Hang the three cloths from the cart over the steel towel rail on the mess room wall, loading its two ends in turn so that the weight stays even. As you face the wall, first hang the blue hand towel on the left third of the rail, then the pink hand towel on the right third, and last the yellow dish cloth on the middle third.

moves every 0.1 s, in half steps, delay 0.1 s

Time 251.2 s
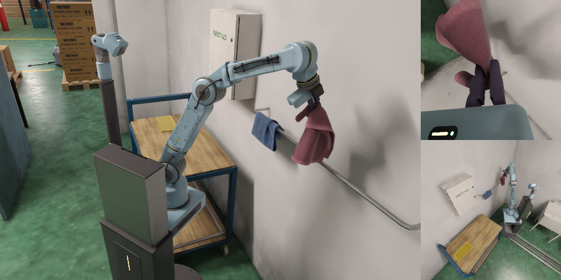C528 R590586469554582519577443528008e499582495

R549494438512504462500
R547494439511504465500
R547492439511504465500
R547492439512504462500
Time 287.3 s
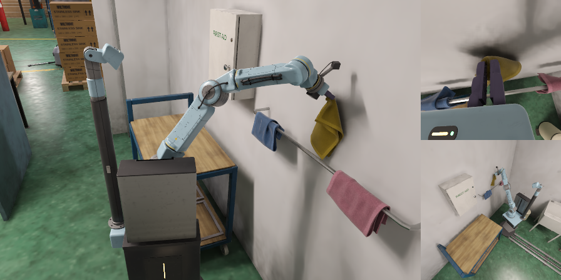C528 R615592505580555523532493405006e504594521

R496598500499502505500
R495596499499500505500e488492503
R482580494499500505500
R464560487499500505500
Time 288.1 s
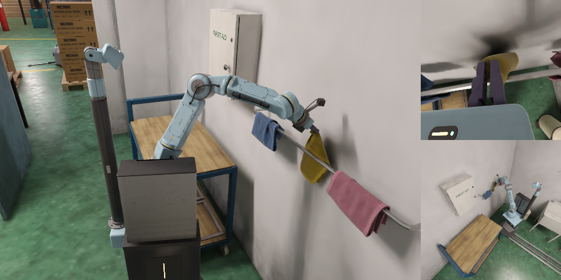C528 R605624502576561522532493406006e491587522

R436530476499500505500
R442534477499500505500
R448540480
R456546482
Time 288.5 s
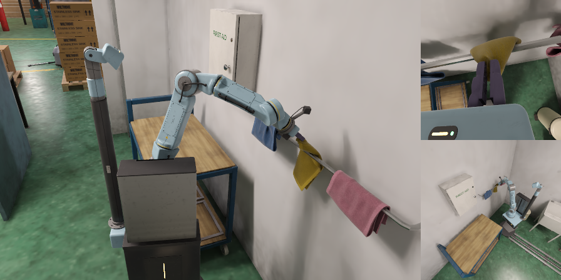C528 R591631496574564521533493406006e480582518

R459548483
R460548484
R469552488
R482558494
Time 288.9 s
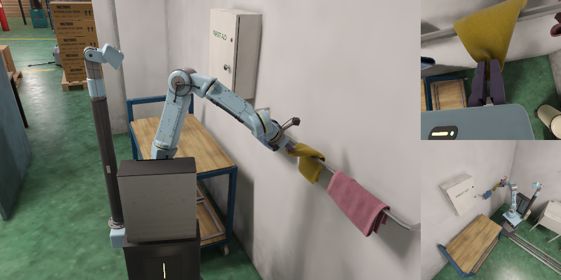C528 R581641492574564521533493406006e475581515

R495544496
hold
R499502498500502500500
hold
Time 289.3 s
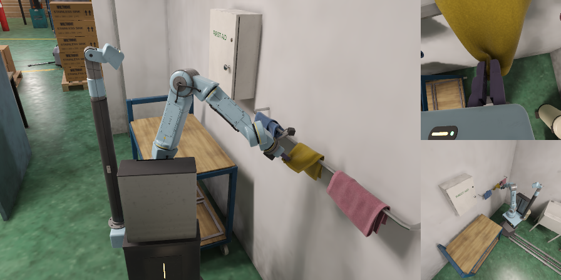C528 R579650491574564521533493406006e477581515

hold
hold
hold
hold
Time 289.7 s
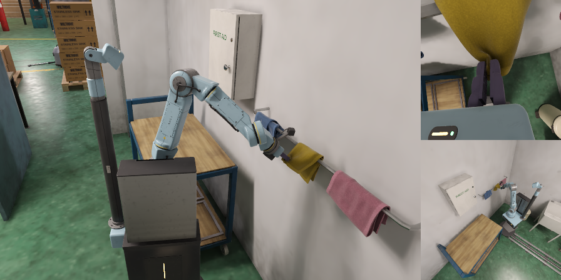C528 R579650491574564521532493406006e477581515

hold
hold
hold
hold
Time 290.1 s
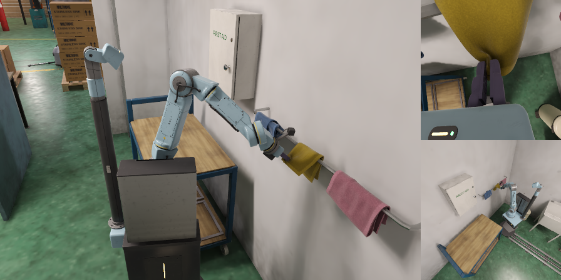C528 R579650491574564521532493406006e477581515

hold
hold
hold
hold
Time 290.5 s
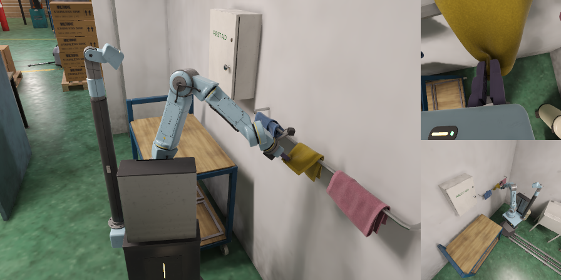C528 R579650491574564521532493406006e477581515

hold
hold
hold
hold
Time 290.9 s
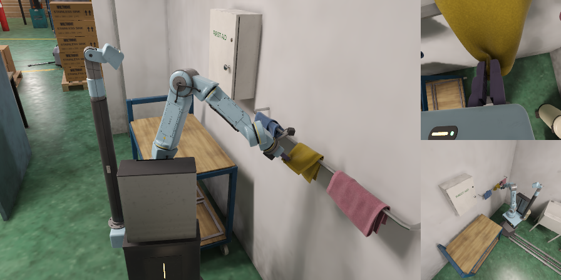C528 R579650491574564521532493406006e477581515

hold
hold
hold
hold
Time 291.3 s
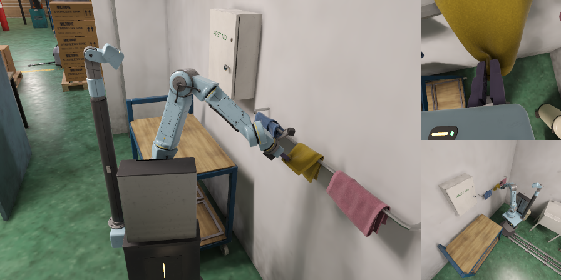C528 R579650491574564521532493406006e477581515

hold
hold
hold
hold
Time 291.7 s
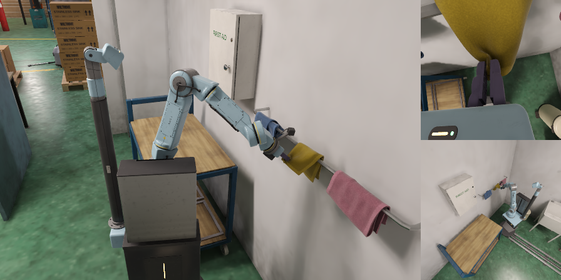C528 R579650491574564521532493406006e477581515

R500500500500500500540
R500500500500500500540
R500500500500500500540
R500500500500500500540
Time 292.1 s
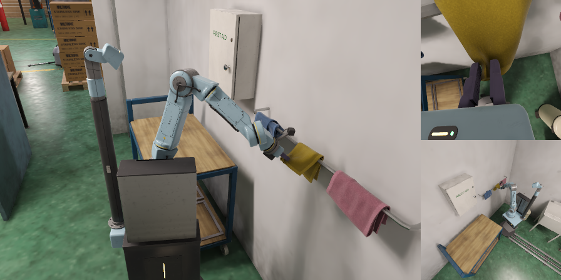C528 R579650491574564521533493406020e477581515

R500500500500500500539
hold
hold
hold
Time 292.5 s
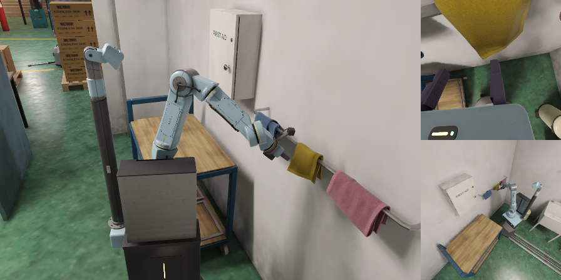C528 R579650491574564521533493406072e477581515

hold
hold
R497500499
R473500493498500508500
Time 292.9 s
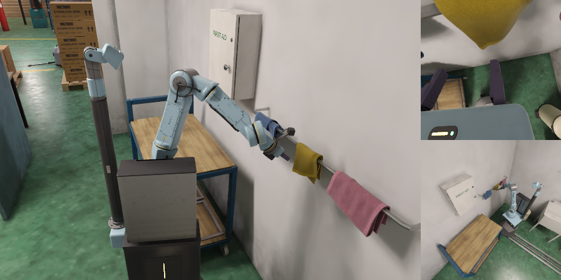C528 R579650491574564521533493406072e477581515

R442502486496500516500
R426502482494500520500
R424502478493500523500
R424502478493500523500
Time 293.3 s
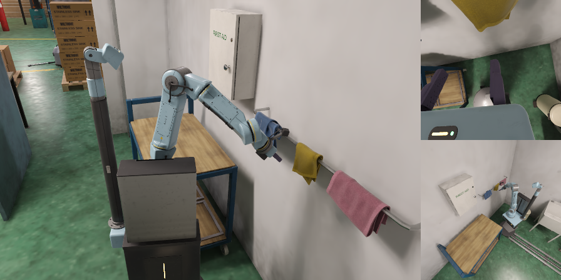C528 R569650489567572519533494406072e469579512

R424502478495500522500
R449502486498502515500
R480502494
R498502501499500503500
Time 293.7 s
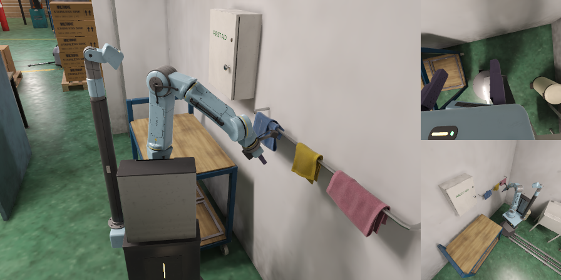C528 R554651484556581516533495406072e457578507

hold
hold
hold
hold
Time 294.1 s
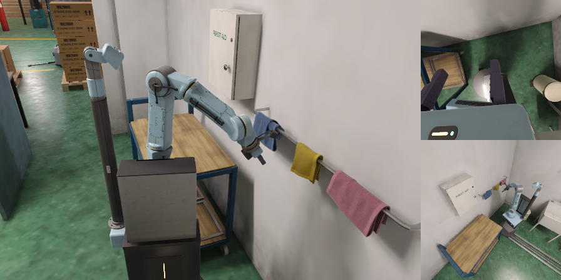C528 R554651485555582515533495406072e457578507

hold
hold
hold
hold
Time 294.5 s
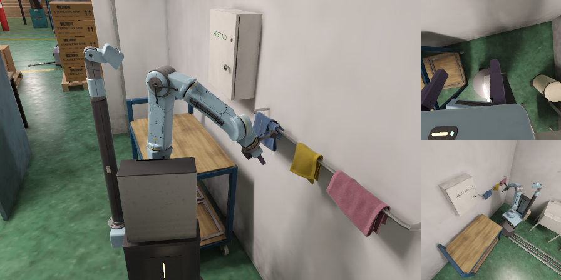C528 R554651485555582515533495406072e457578507

hold
hold
hold
hold
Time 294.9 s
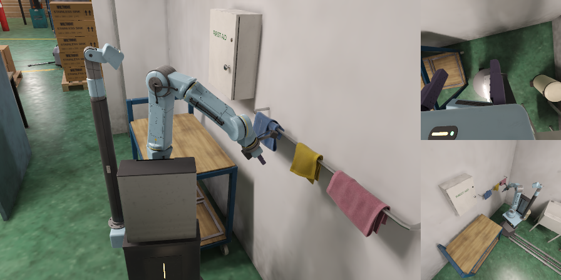C528 R554651485555582515533495406072e457578507

hold
hold
hold
hold
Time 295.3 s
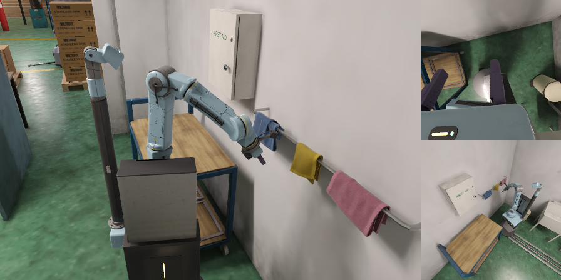C528 R554651485555582515533495406072e457578507

hold
hold
hold
hold
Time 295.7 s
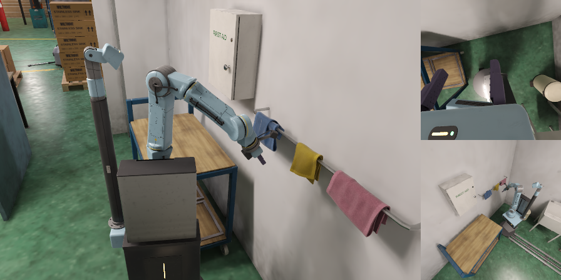C528 R554651485555582515533495406072e457578507

done
